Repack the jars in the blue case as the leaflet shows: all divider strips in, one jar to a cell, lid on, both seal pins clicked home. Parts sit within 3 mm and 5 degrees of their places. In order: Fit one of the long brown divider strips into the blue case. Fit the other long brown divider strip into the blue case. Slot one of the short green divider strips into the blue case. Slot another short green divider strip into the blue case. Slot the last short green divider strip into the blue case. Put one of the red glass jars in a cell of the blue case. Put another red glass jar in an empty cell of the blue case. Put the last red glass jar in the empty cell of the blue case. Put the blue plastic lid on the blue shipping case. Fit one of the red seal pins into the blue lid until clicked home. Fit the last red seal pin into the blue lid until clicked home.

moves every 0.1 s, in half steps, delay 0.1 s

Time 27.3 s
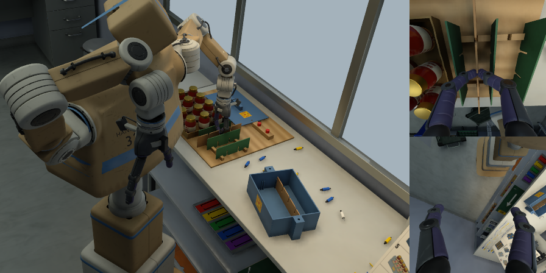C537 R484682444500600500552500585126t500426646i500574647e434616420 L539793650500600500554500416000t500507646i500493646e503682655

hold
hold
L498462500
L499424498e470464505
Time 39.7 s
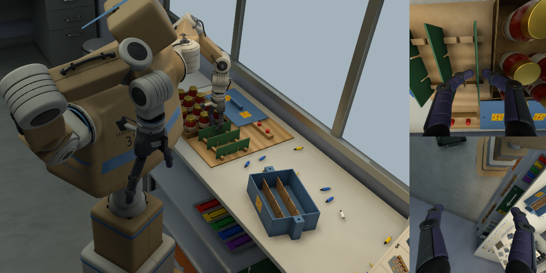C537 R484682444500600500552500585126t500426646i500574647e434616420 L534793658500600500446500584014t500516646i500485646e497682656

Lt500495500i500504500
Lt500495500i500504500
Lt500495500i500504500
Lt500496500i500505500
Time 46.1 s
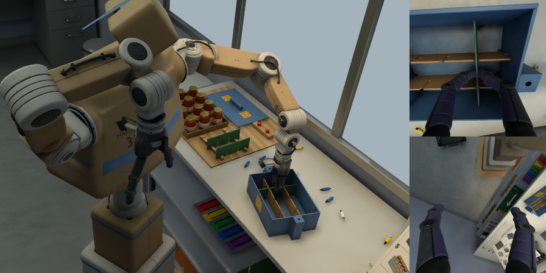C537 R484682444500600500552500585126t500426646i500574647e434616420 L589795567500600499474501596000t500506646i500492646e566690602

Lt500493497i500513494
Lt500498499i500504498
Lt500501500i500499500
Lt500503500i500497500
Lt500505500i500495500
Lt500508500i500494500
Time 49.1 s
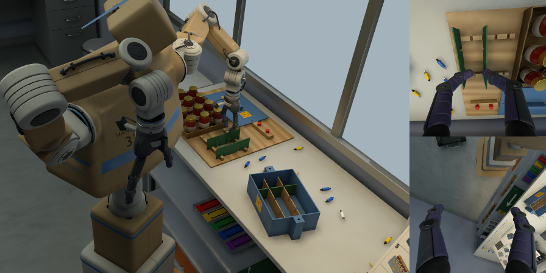C537 R484682444500600500552500585126t500426646i500574647e434616420 L545780640500600500447500585016t500517646i500484647e509672655

hold
hold
hold
L495518503498500500500
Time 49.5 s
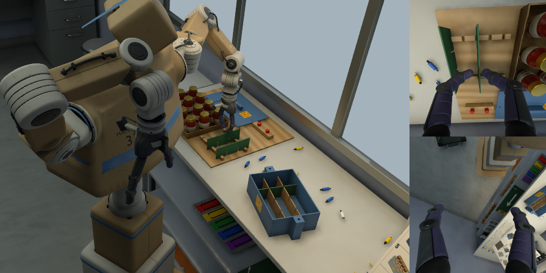C537 R484682444500600500552500585126t500426646i500574647e434616420 L543784643500600501447499585016t500517646i500484647e509672655

L492538506
L495542505
L498534501
L498520500
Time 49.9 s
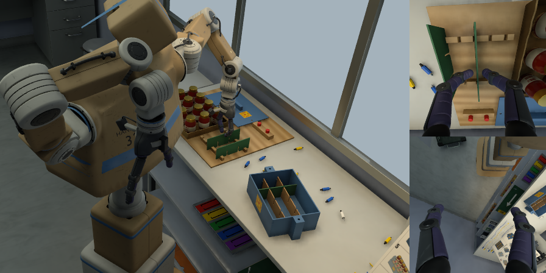C537 R484682444500600500552500585126t500426646i500574647e434616420 L543791644500600500447500585016t500517646i500484647e512675654

hold
hold
Lt500495500i500505500
hold
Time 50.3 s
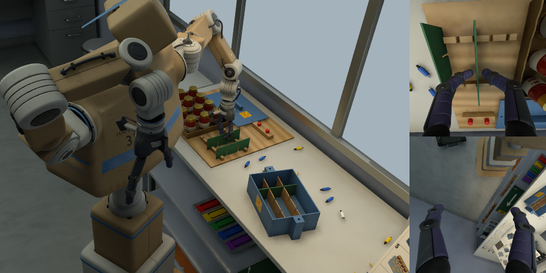C537 R484682444500600500552500585126t500426646i500574647e434616420 L543793644500600500447500585016t500516646i500484647e514676654

Lt500495500i500505500
Lt500495500i500505500
Lt500495500i500505500
Lt500495500i500505500
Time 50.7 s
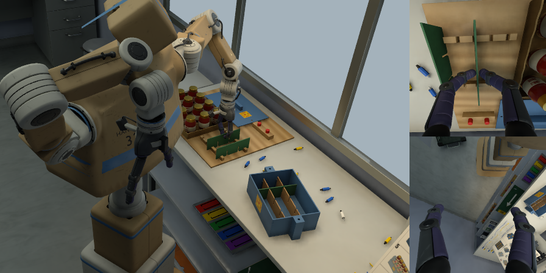C537 R484682444500600500552500585126t500426646i500574647e434616420 L543793644500600500447500585003t500510646i500490647e514676654

Lt500495500i500505500
Lt500497498i500506497
Lt500493496i500512494
Lt500490494i500517491
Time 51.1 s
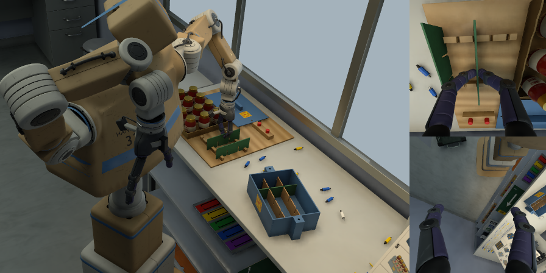C537 R484682444500600500552500585126t500426646i500574647e434616420 L543793644500600500447500585000t500508646i500492647e514676654

hold
L498490500t500489495
L497462497
L497428495
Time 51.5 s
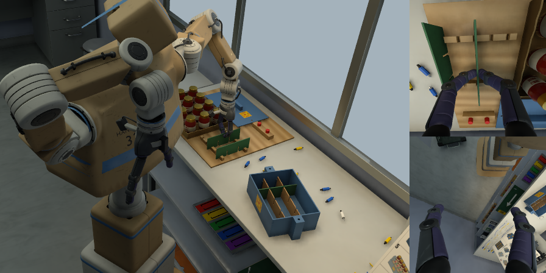C537 R484682444500600500552500585126t500426646i500574647e434616420 L543792644500600500447500585000t500507646i500493646e514676654

L503404486e453466507
L513400472e470470503
L528422445500504502500e509486498
L543454418499508504500
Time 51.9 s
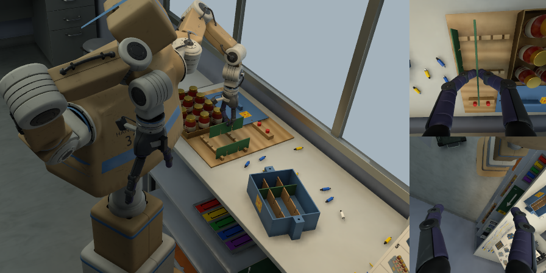C537 R484682444500600500552500585126t500426646i500574647e434616420 L545773640501600500447500585000t500507646i500493646e506669655

L553478402499510504500
L556490398499510504500
L554494396497510503500
L552494396497510503500
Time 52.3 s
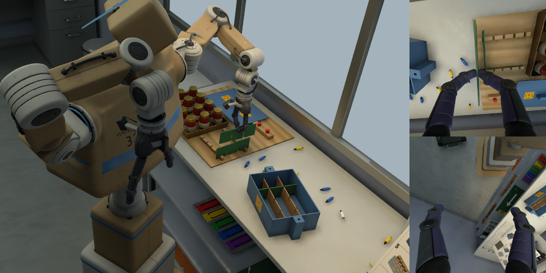C537 R484682444500600500552500585126t500426646i500574647e434616420 L556770620498600499453500588000t500507645i500493646e521671652

L552496397498510501500
L554496396498510501500
L553496400498510501500
L554494398500510502500
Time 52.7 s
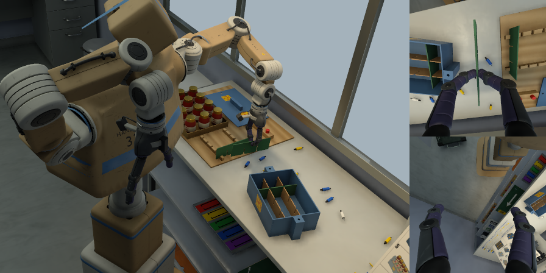C537 R484682444500600500552500585126t500426646i500574647e434616420 L568769599496600498459500591000t500507645i500493646e541676642

L552494399500510502500e579510414
L552496397498510501500
L554496398498510500500
L552496397500510502500e557490393
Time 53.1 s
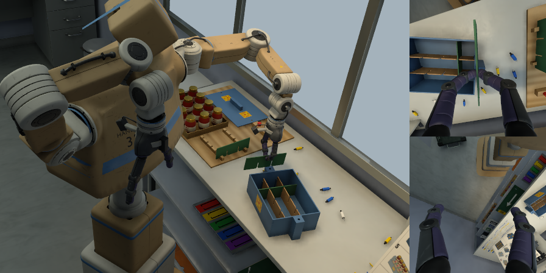C537 R484682444500600500552500585126t500426646i500574647e434616420 L580769578494600497466500594000t500507645i500493646e557679624

L552494399500508502500e548482388
L553492404500508500500e538488388
L539496423500508500500e525496405
L526496447e513490431
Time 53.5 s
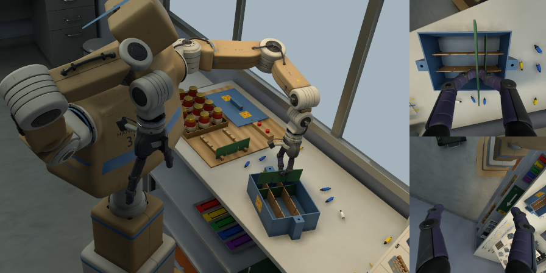C537 R484682444500600500552500585126t500426646i500574647e434616420 L592769556491600498472500596000t500507645i500493646e569677597

L513496474499502498500e509492463
hold
hold
hold
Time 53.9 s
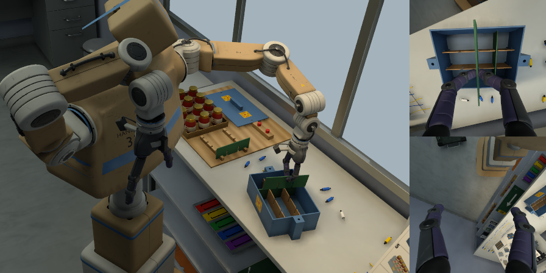C537 R484682444500600500552500585126t500426646i500574647e434616420 L594769553492600497473500596000t500507645i500493646e570676593

hold
hold
hold
L496498501
hold
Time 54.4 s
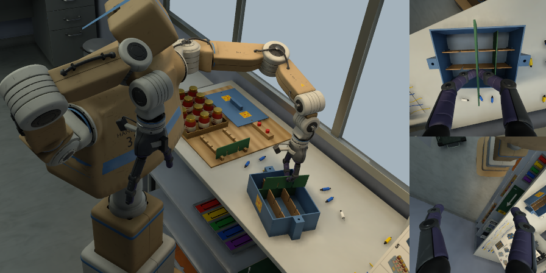C537 R484682444500600500552500585126t500426646i500574647e434616420 L594769553492600497473501596000t500507645i500493646e570676593

hold
hold
L496506501
L496514501498502501500
L498518501
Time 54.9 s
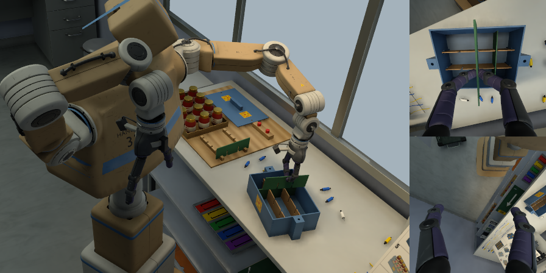C537 R484682444500600500552500585126t500426646i500574647e434616420 L593770553492600497473501596000t500507645i500493646e570677593

L500516500
L502510500
L506504501500500498500
L503502503
